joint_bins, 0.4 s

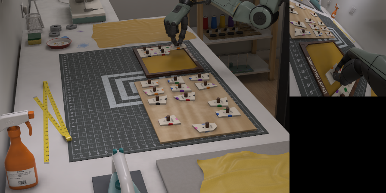R joints 77 9 104 36 -98 -62, 306 -410 71, 1 1 -100, 100 -8 1, 0, tips 20 44 148, 22 71 149, 8 54 75, -13 52 67. Torso joints 779. Base. Camera 1790 1010 795, -60 -67 -44, -73 68 -5

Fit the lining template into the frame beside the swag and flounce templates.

137 133 109 129 134 113 0 128 128 128 128 128 128 128 128 128 128 128 128 128 128 128 128
